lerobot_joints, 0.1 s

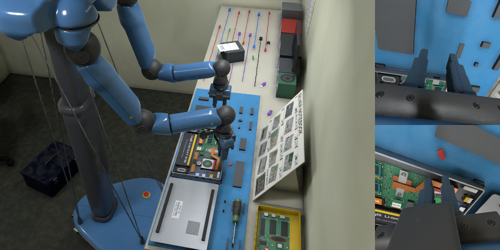R joints -19 20 76 0 -96 -14, 532 -65 67, -1 0 -100, 53 -85 0, 15. L joints 0 7 98 0 -105 -90, 478 216 90, 0 0 -100, 100 0 0, 32. Torso joints 810. Base. Camera 624 -1194 1259, -15 73 -67, 98 20 -1
{"right_j1.pos": -18.5, "right_j2.pos": 19.8, "right_j3.pos": 76.1, "right_j4.pos": -0.1, "right_j5.pos": -96.3, "right_j6.pos": -13.5, "right_grip.pos": 16, "left_j1.pos": 0.0, "left_j2.pos": 7.0, "left_j3.pos": 97.8, "left_j4.pos": -0.2, "left_j5.pos": -104.9, "left_j6.pos": -90.3, "left_grip.pos": 35, "t1.pos": 809.6, "forward.pos": 0.0, "left.pos": 0.0, "turn_left.pos": 0.0}

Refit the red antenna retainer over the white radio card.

{"right_j1.pos": -18.0, "right_j2.pos": 25.0, "right_j3.pos": 67.3, "right_j4.pos": 0.1, "right_j5.pos": -92.3, "right_j6.pos": -25.0, "right_grip.pos": 16, "left_j1.pos": 0.0, "left_j2.pos": 6.9, "left_j3.pos": 97.9, "left_j4.pos": -0.1, "left_j5.pos": -105.0, "left_j6.pos": -90.2, "left_grip.pos": 35, "t1.pos": 809.6, "forward.pos": -0.1, "left.pos": -0.2, "turn_left.pos": 0.0}
